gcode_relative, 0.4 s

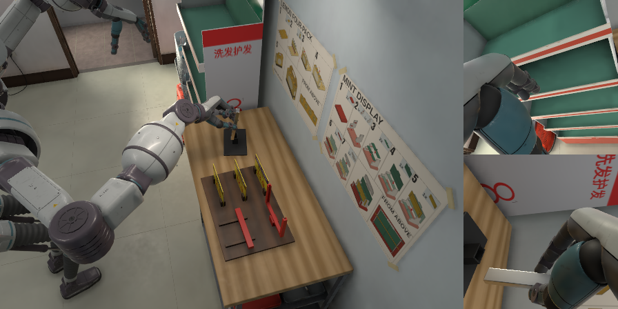R 786 -503 166, 60 -47 -65, 72 67 17, 6, tips 21 38 153, 25 73 155, 9 56 79. L 657 -31 319, 0 0 -100, -100 0 0, 119, tips 21 14 152, 30 -130 154, 6 -130 154. Base. Camera 201 -1204 1005, 42 52 -74, 77 -64 0

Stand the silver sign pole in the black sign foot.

T1 G91 G1 X31.9 Y34.3 Z-18.4 A-8.3 B-1.5 C5.3 S0.0
T1 M100 (thumb) 1.9 -0.1 0.1
